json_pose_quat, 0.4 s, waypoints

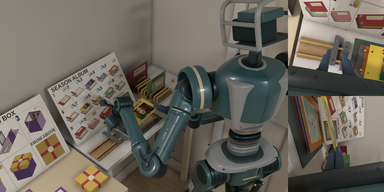R 367 254 69, 73 68 -2, -6 10 99, 1. L 256 502 86, 33 22 -92, 56 -83 1, 28. Base. Camera -867 652 1155, 76 -20 -62, -26 -96 0
{"right": {"position": [0.367, 0.254, 0.069], "rotation": [0.315, 0.247, 0.670, 0.625], "gripper": 0.001}, "left": {"position": [0.256, 0.502, 0.086], "rotation": [0.055, -0.935, -0.290, -0.196], "gripper": 0.028}, "base": [0.000, 0.000, 0.000]}

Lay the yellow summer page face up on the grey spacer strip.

{"right": {"position": [0.361, 0.265, 0.057], "rotation": [0.314, 0.247, 0.670, 0.625], "gripper": 0.000}, "left": {"position": [0.261, 0.505, 0.046], "rotation": [0.055, -0.935, -0.290, -0.195]}}
